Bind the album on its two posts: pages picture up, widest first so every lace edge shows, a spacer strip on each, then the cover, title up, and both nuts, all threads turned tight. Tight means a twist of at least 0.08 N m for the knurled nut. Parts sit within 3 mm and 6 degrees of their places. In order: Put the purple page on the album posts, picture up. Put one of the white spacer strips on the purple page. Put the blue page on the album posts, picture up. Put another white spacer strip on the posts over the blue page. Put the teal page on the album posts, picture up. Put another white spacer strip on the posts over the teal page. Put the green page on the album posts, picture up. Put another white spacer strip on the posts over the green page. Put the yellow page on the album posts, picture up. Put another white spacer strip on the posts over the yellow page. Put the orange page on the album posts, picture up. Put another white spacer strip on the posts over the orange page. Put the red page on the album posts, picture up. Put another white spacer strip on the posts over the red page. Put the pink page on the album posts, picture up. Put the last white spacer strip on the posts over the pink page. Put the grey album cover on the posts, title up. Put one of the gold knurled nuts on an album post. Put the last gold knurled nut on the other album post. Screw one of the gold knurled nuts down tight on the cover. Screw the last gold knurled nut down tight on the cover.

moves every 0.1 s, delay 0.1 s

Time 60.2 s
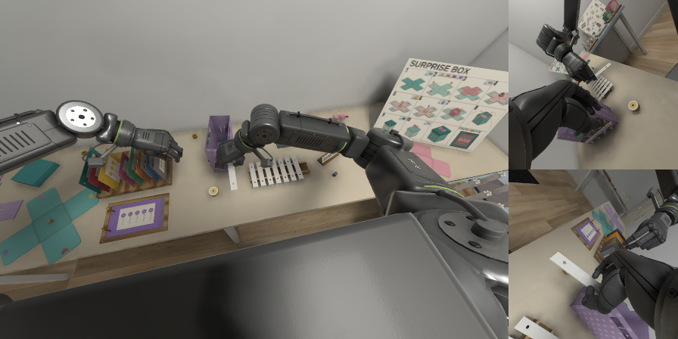C561 R481621317497599515402500480008t514525590i515553592m505538553r492536547l482535543e577590309 L440610318512598513401512496011t512473605i520449606m505449605r492466555l482467550e375554251 E488560

B499553501
B499557500
B499561500
B499564500
B499566500
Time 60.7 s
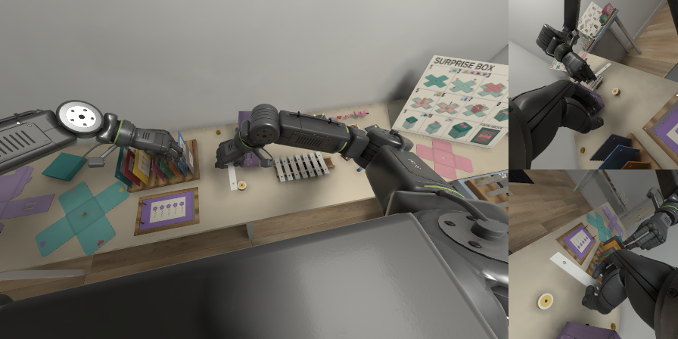C561 R482621317497599515402500480008t514525590i515553592m505538553r492536547l482535543e577590309 L440610318512598513401513496011t512473605i520449606m505449605r492466555l482467550e375554251 E488560

B499568500
B498569501
B498568501
B498566501
B499564500
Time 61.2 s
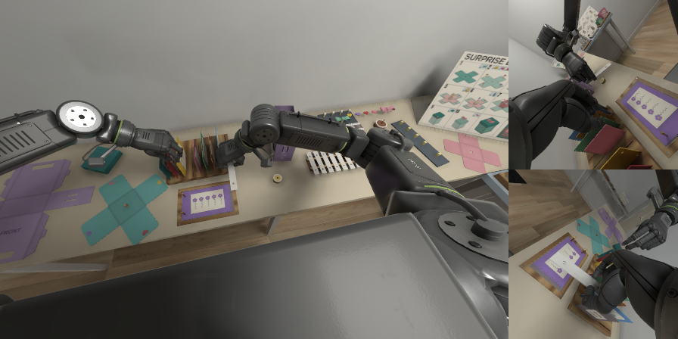C561 R482621317497599515402500480008t514525590i515553592m505538553r492536547l482535543e578590309 L440610318512598513401513496011t512473605i520449606m505449605r492466555l482467550e376554251 E488560

B499562500
B499558500
B499554500
B499548500
B499543500
